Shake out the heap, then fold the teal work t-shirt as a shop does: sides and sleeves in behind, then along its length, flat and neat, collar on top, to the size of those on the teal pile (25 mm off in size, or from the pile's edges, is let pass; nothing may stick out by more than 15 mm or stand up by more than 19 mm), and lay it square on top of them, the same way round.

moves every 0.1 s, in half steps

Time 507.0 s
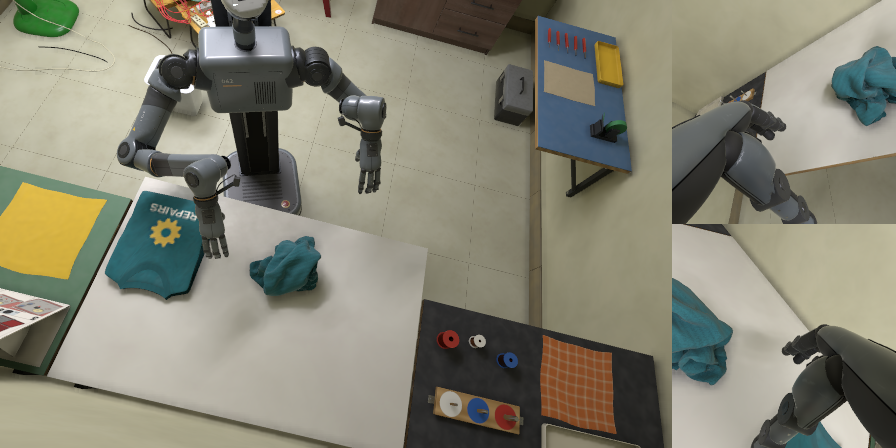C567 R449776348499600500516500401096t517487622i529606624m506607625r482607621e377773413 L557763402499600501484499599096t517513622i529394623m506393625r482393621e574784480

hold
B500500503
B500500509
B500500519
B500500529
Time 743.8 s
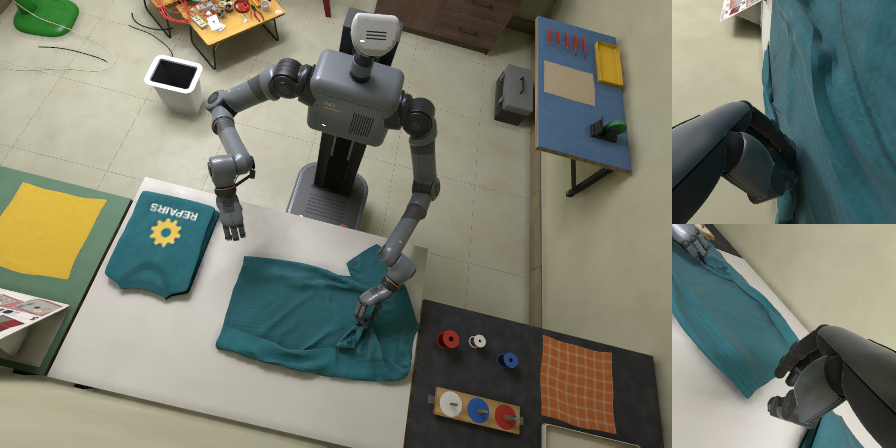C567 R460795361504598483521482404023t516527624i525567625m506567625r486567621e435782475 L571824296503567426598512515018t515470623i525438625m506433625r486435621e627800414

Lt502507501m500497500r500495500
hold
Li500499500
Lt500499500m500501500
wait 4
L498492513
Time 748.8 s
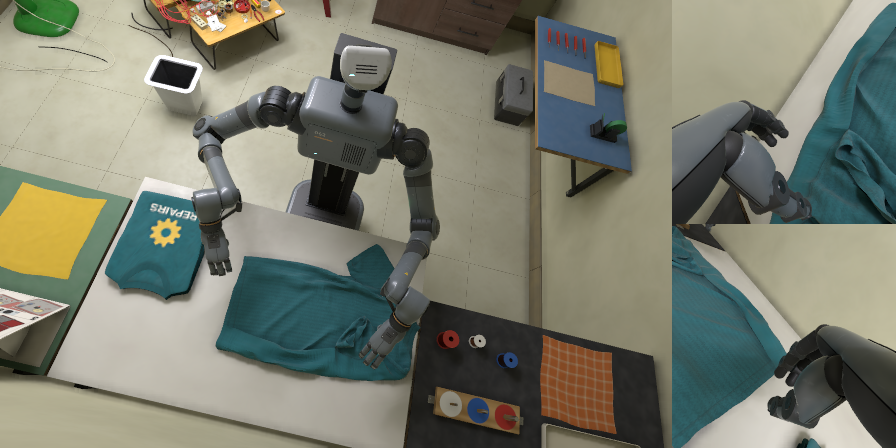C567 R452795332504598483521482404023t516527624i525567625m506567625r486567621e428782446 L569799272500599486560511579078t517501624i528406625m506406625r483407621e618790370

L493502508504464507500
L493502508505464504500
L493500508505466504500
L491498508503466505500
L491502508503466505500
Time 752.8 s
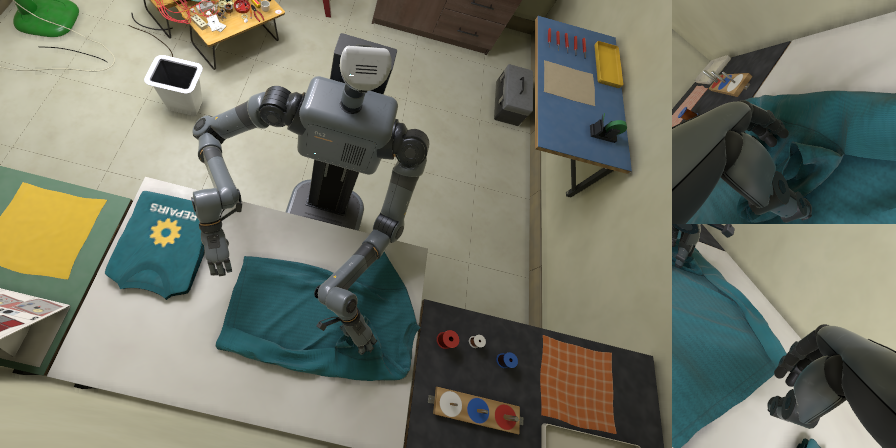C567 R452795332504598483521482404023t516527624i525567625m506567625r486567621e428782446 L558823279501600500429500570078t517501624i528406625m506406625r483407621e588796370

L480500518e499504505
L476500523e493506508
L475500521
L477500520
L477500520
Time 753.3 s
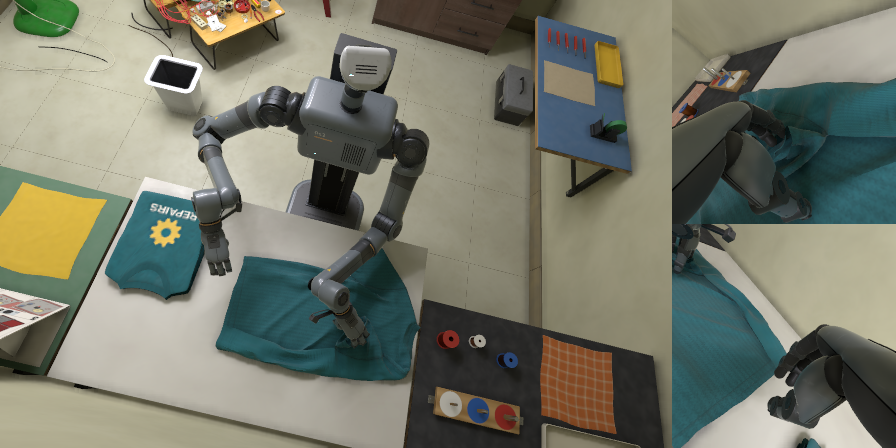C567 R452795332504598483521482404023t516527624i525567625m506567625r486567621e428782446 L551823285500600500429500570078t517501624i528406625m506406625r483407621e586797372

L479500519
L479500519
L479500519
L479500519
L479500519
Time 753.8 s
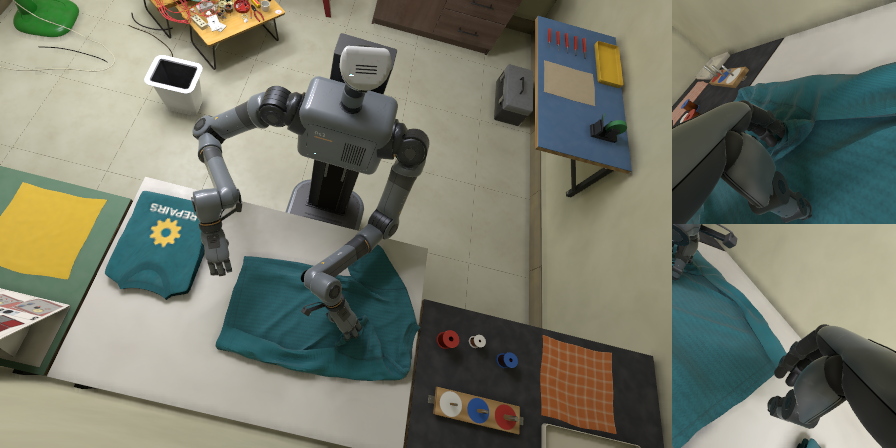C567 R452795332504598483521482404023t516527624i525567625m506567625r486567621e428782446 L546823289500600500429500570078t517501624i528406625m506406625r483407621e583798375

L477500520
L477500520
L477500520
L477498520
L482498517
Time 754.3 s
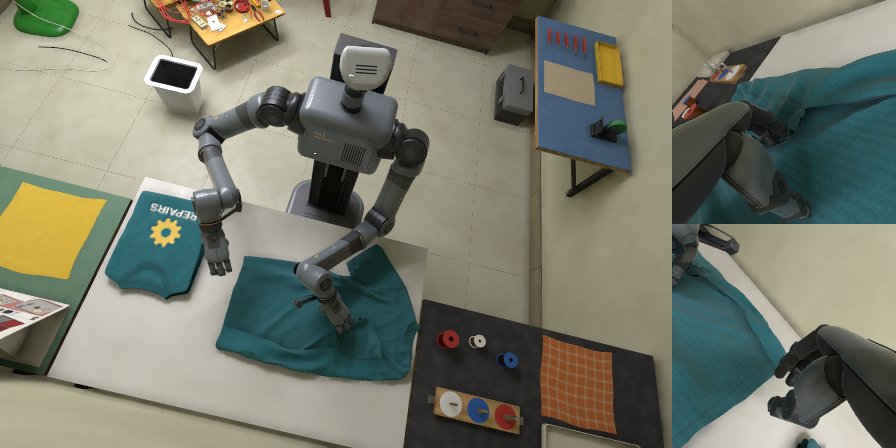C567 R452795332504598483521482404023t516527624i525567625m506567625r486567621e428782446 L540823295500600500429500570078t517501624i528406625m506406625r483407621e580799377

L487496514
L489490513
L490482510
L492474509
L495470507
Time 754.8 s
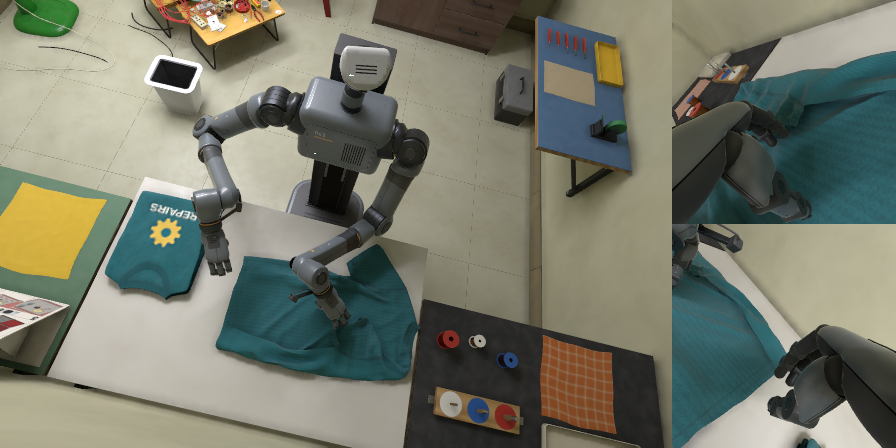C567 R452795332504598483521482404023t516527624i525567625m506567625r486567621e428782446 L536819299500600500429500570078t517501624i528406625m506406625r483407621e578799378

L498472504
L499480503
L500490500
L500496500
hold
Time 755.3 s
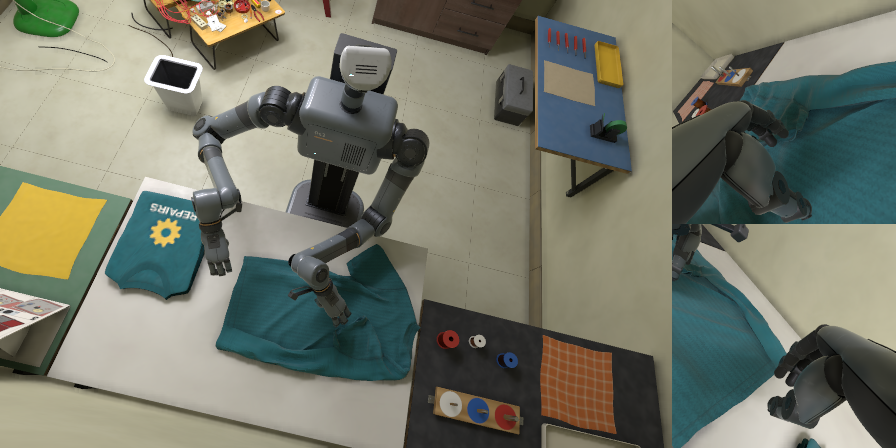C567 R452795332504598483521482404023t516527624i525567625m506567625r486567621e428782446 L536815299500600500429500570078t517501624i528406625m506406625r483407621e577798377

hold
L512496493500508500500t500495500i500505500m500506500r500505500
L527490482499518498500t500490500i499511500m500511500r501510500
L542486473497526499500t500489500i499511500m500512500r501511500e550504490
L549482469497532499500t500490500i499511500m500512500r501511500e563504489
